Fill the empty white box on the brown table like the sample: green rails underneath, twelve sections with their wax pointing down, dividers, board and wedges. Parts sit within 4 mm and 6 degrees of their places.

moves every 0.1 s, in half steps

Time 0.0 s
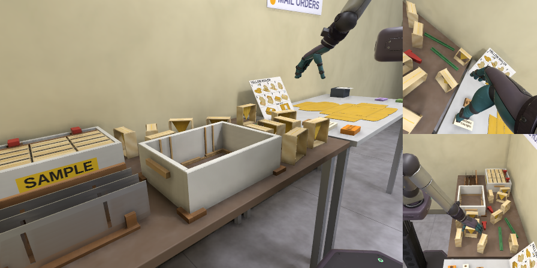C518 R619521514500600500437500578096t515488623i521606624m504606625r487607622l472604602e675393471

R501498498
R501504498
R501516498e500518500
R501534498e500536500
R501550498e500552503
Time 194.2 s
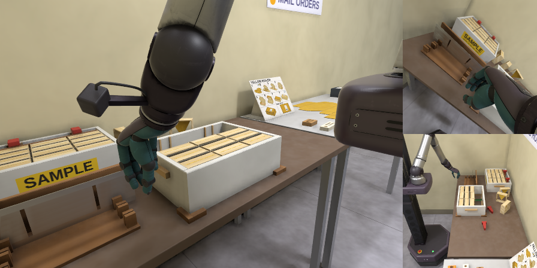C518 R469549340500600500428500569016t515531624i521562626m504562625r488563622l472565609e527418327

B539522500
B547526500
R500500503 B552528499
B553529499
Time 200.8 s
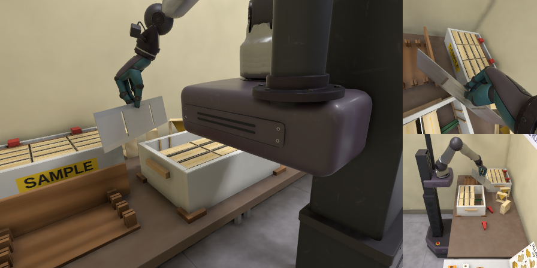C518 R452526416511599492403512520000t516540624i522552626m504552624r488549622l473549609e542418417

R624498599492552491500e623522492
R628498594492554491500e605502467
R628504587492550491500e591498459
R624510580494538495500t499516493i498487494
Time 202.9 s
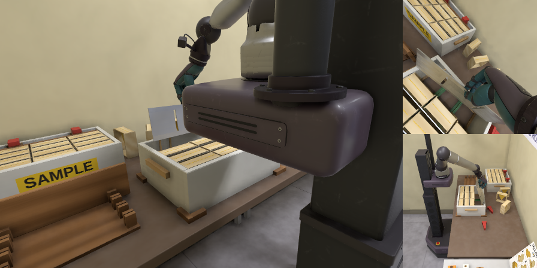C518 R486535440513597480420522555000t516539624i523552626m504551624r488548622l473549609e573427414

R504568501492510491500
R504578498495508493500
R507572492498506496500
R507558485501508498500
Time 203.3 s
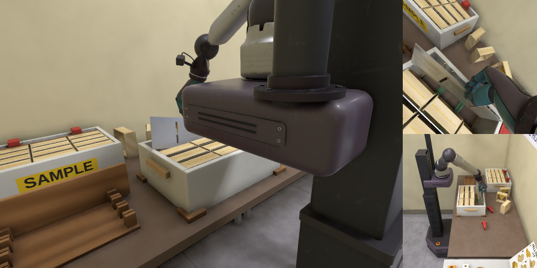C518 R487547440516596476423527558000t515539624i523551625m504551624r488549622l473549609e566431421

R510548485503510497500i497488495m501498499r501494497
R512542484504510498500e450486509
R513538485503510497500e457492510
R512532484503510497500i499490496m500499500e468498509
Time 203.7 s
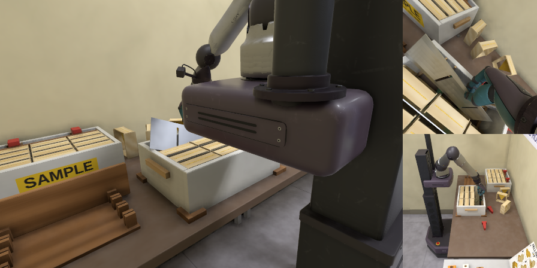C518 R489554438515596477427527563000t514539624i520551625m505551624r488547621l473549609e559429423

R514532481503510497500e485512514
R517532477503510497500e501524517
R518536476500510497500t503518493m500498499r500499500
R518538476
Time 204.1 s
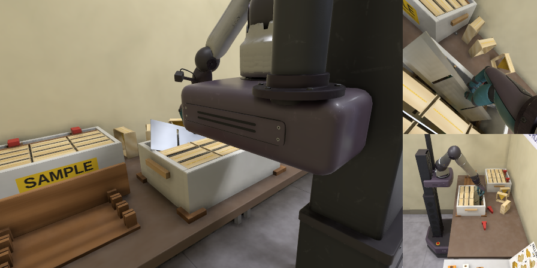C518 R489556438516597480430525567000t515540624i520551625m504553625r487550621l473549609e556429424

R518538476496508499500r500499500
Rr501499500
R519532474
hold
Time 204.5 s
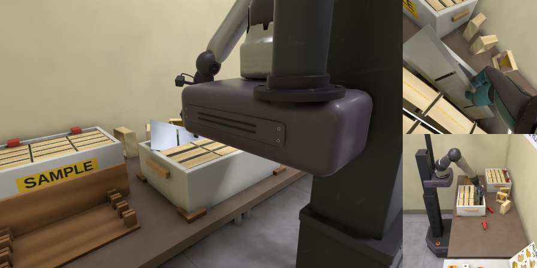C518 R490559436516596479431526568000t514542623i520552626m504554625r487556623l472550610e557432426

hold
hold
R504498495
R500484500
R496468505
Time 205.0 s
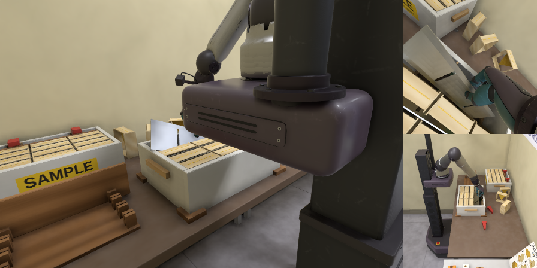C518 R491558436516596478432527568000t514541623i520552626m504554625r487555623l472549609e556430425

R493456508
R493448508r500498499
R495448506
R496450505
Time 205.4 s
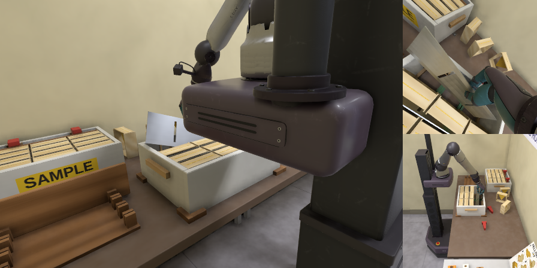C518 R490550437516596477432527568000t515541623i520553626m504553625r488553622l473549609e553422419

R497454503
R499466502
hold
hold
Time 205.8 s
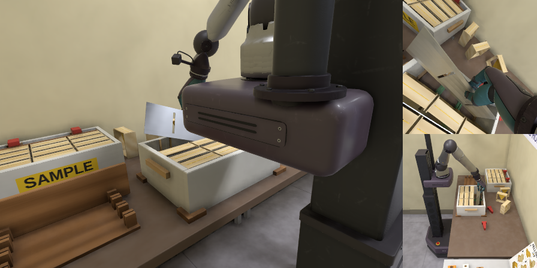C518 R489544438516596477432527568000t515541623i520553626m504553625r487553622l473549609e555419415

Rt501516493i499487494
hold
hold
R503496497504502498500
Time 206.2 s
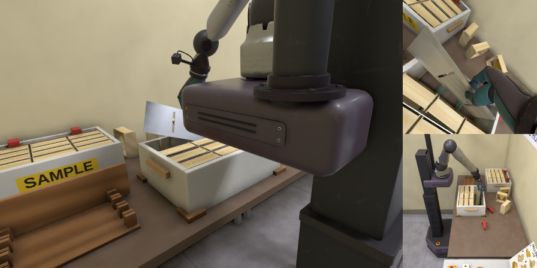C518 R489544438515596477432527568000t514542623i519553626m504553625r487553622l473549609e556419415

R504492495510504498500
R504490493514506496500
R501488493517506496500
R504490493517506496500
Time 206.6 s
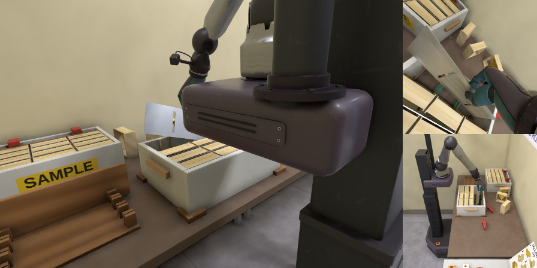C518 R489543438517597483435524572000t514542623i519553626m504553625r487553622l473549609e550414412

R502490494517506496500r500500501e479484485
R504490493518508494500e485490490
R502490494520508496500e491496495
R504488493524510494500r500497499e494500500
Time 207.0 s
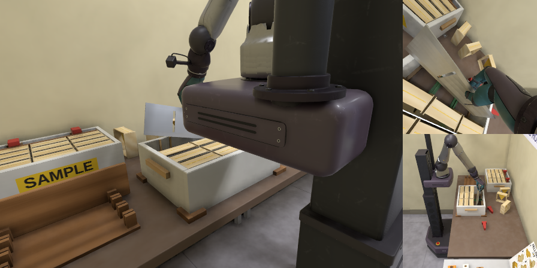C518 R490542437519598493439518577000t514542623i519553626m504554625r487554623l473549609e547412410

R504484493531512492500
R503482490535514490500
R502482489536514492500
R503482490532512493500
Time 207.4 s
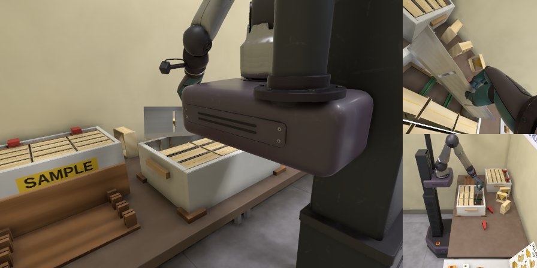C518 R490539436525596509446506584000t514542623i519553626m504553625r487552623l473549609e544413411

R504482493528510495500
R502488494520506496500
hold
hold
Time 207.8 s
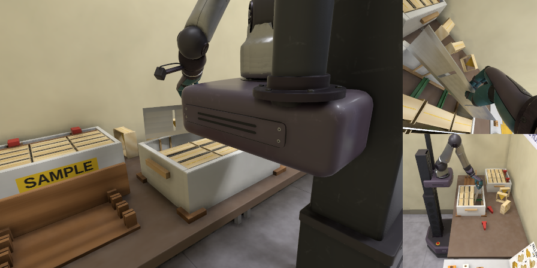C518 R491537436528594521449496586000t514542623i519553626m504553625r487552623l473549609e539414413

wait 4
R503498500
hold
hold
hold
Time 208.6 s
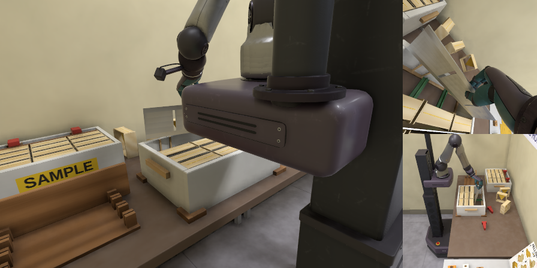C518 R491537436528594521449496586000t514542623i519553626m504553625r487552623l473549609e539414413

R503510497504498498500t501516494
R501522496508496497500
R501534496508496497500e481548552
R501542496506494500500
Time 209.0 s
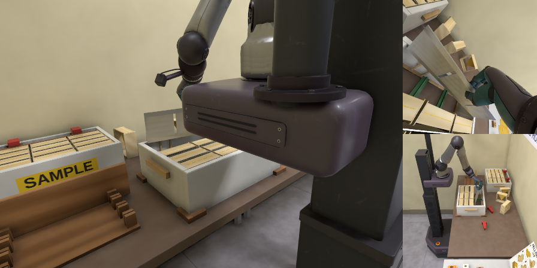C518 R491540436529593524448494585000t514542623i519553626m504553625r487552623l473549609e537418418

R504560495502492501500
R505578494502488501500
R505590494500486500500e482602577
R504590493500486500500e482604569
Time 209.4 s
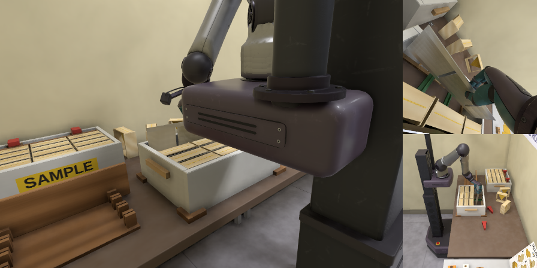C518 R491552436527592527443493582000t514542623i519553626m504553625r487552623l473549609e534432430

R505572494e488584551
R505550494
R504530495
R503518497
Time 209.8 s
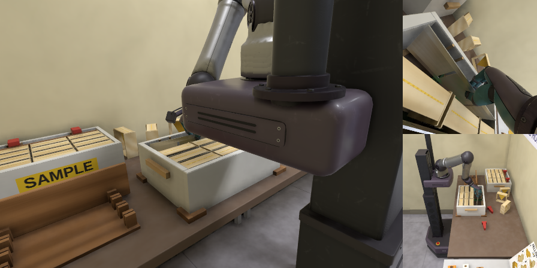C518 R492563435526592528440493579000t514542623i519553626m504553625r487552623l473549609e532444437

R501510498
hold
hold
R500500500t500513495i500489496m500498499r500499500
R499500502t500504499i501496499m500499500
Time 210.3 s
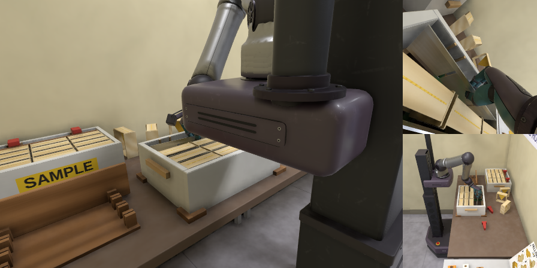C518 R492564435526592528440493579000t514542623i519553626m504554625r487553623l473549609e531445437

Rt500499500i500501500m500501500r500501500l500501500
R500498500499500502500t500497500i500503500m500503500r500503500l500504500
R501494498489498509500t500495500i499506500m500505500r500503499l499505500
R503488500477496520500t501491500i500510499m500508500r501508499l499515501
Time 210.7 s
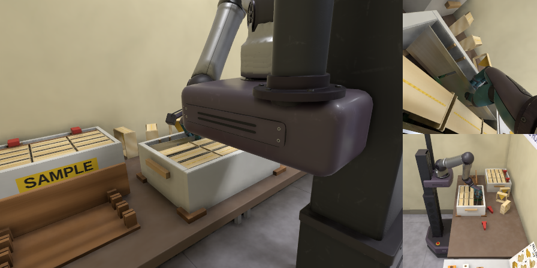C518 R491564435525593526440494579003t513538624i519557626m504557625r487555623l473552609e533444437

R504482501471496528500i501507499r501508499l500511500
R506482500467496529500e614462466
R506484500467496529500i501500500r500503500l501504499e612472465
R504484501469496526500
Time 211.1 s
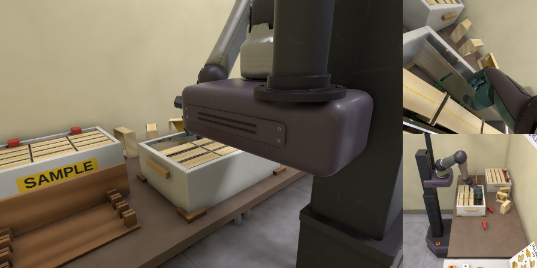C518 R491562435509599509438498579017t514531624i520564625m504563625r488563622l473564609e550437432

R504488501480496520500l500502500
Rt501500501
R500498497496500505500
hold
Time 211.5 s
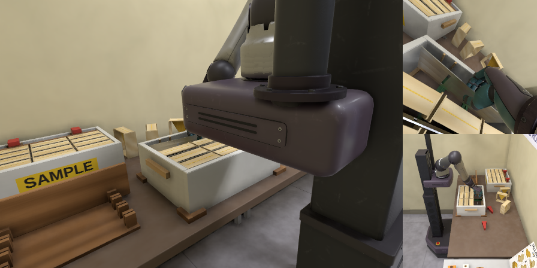C518 R491560435500600501437500578017t515530624i520563625m504563625r488563622l473566609e559436428

hold
hold
hold
Rt500506500i501496500m500495500r500495500l500495500
hold
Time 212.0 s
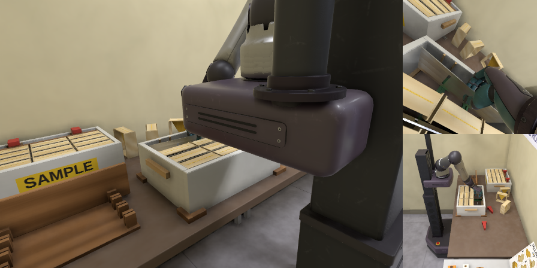C518 R491560435500600500437500578015t515532625i521562625m504562625r487562622l472565609e559436429

Rt500506500i500496500m500495500r500494500l500495500
Rt500505500i500496500m500495500r500494500l500495500
Rt500505500i500496500m500495500r500494500l500495500
Rt500505500i500495500m500495500r500494500l500494500
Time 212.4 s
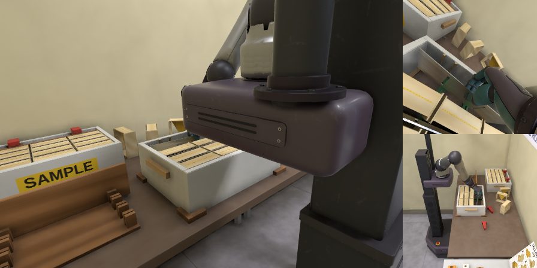C518 R491560435500600500437500578002t515539625i521557625m504555625r487555622l472558609e559436429

Rt500504500i500495500m500495500l500495500
Rt500502499i500499500m499500500r500497500l500495500
Rt500510496i499497498m500499498
Rt501517493i499494497m500498498
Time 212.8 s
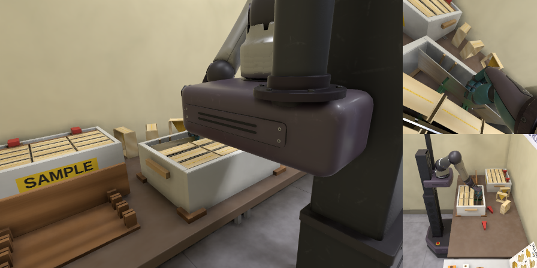C518 R491560435500600500437500578000t515540625i521555626m504553625r487551622l472552609e559436428

Rt502520492i499491496m501495498r501496498
R501498498
Rt501517493i500490496m500495498
hold
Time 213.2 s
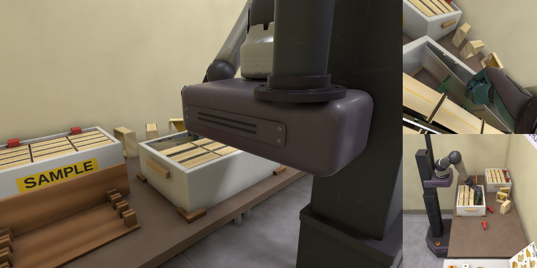C518 R491561435500600500437500578000t516543624i521556625m504553625r488549621l472551609e559436429

Rr500499499
hold
hold
R500496497
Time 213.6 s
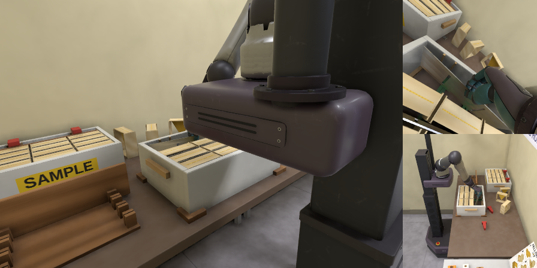C518 R491561435500600500437500578000t516542624i522556625m504553625r488550621l472551609e559436429

hold
hold
hold
R501494498498498499500
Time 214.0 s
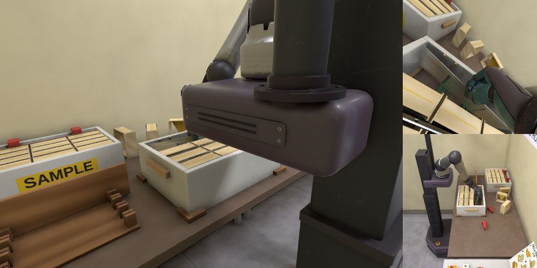C518 R491560435500600500437500578000t516542624i522556625m504553625r488550621l472551609e558436428

R498490499497494497500
R501490498494488495500
R504494495489484491500
R507496492485480490500
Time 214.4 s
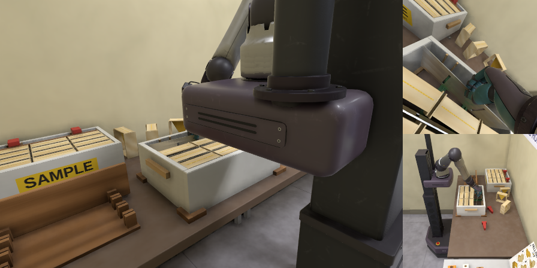C518 R491559434504600496432506573000t516542624i522556625m504553625r488550621l472551609e556432426

R507498492482478490500
R507498492484480491500
R505498494485484493500
R504498495491490495500
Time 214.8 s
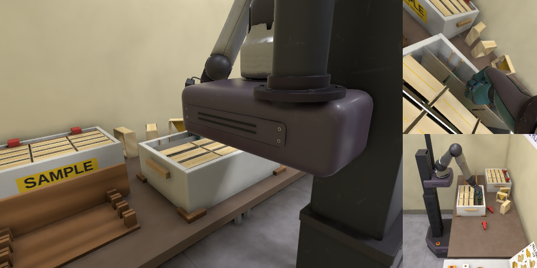C518 R492559433510599487425516564000t516542624i522556625m504553625r488550621l472551609e550426423

hold
hold
hold
hold
hold
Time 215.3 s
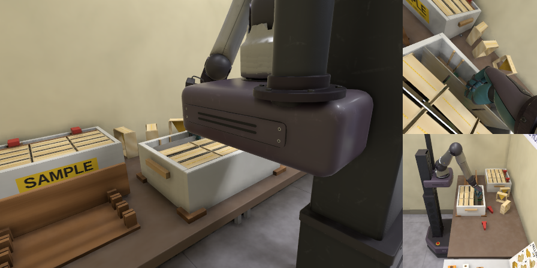C518 R492559433511598486424517563000t516542624i522556625m504553625r488550621l472551609e549425423

R501502496495500496500
R501504493492498493500t499517493i499489495m501495497r500499500
R501502493492498493500
R502500494492498493500
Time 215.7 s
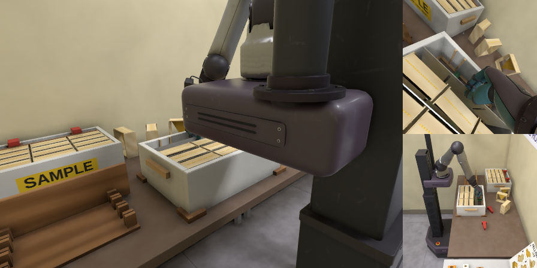C518 R493560432514597482424522562000t516542624i522555625m504553625r487550622l472551609e545424422

R504500495
R504500495
R504500495498500499500
R503498497498500499500
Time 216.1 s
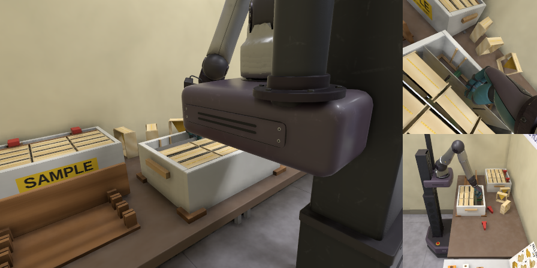C518 R493560431515597481425524561000t516542624i522555625m504553625r487550622l472551609e542422422

R496498505
R490498512498502499500
R490498512498502499500
hold
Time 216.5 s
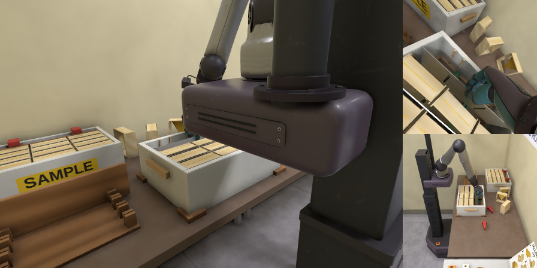C518 R492560433516597479425526561000t516542624i522555625m504553625r487550622l472551609e539422422

hold
R501498498
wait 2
R503500497501504498500
R504500498500506497500
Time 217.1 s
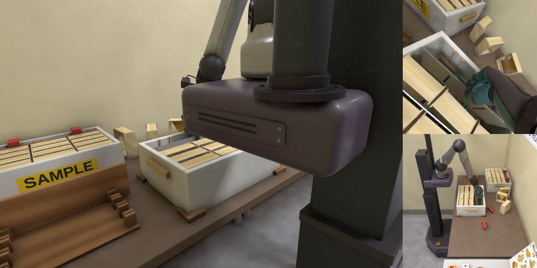C518 R492560433516597479426526562000t516542624i522555625m504553625r487550622l472551609e538422421

R504504498500506497500
R503506500
hold
hold
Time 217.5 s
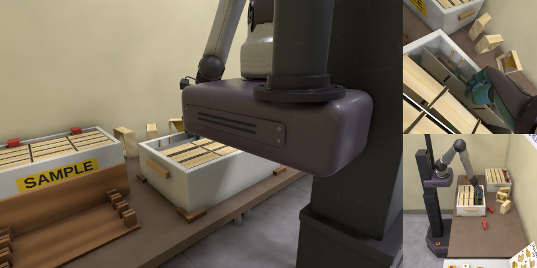C518 R492561433517596479428527564000t516542624i522555625m504553625r487550622l472551609e536422422

hold
R504502498t500508497i499495498m500498499
R505500497t499500500i500499500m500499500r500499500
R504500498t500498500i500502500m500502500r500502500l500502500
R504498501t500496500i500504500m500504500r500504500l500505500
Rt500489500i500511500m500512501r500511500l500515500
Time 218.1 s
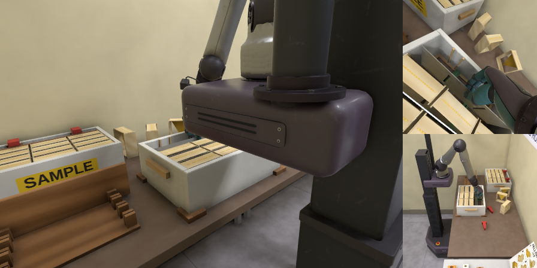C518 R492561433517596479428527564001t516540624i522558625m504555625r487551622l472553609e537422422

R503494500498500499500t499489499i500511500m500510500l500514500
R504490495495500496500t499492500i500507500r500508500l500509500
R504484493494500495500r500506500l500504500
R506484490492500493500i499499500
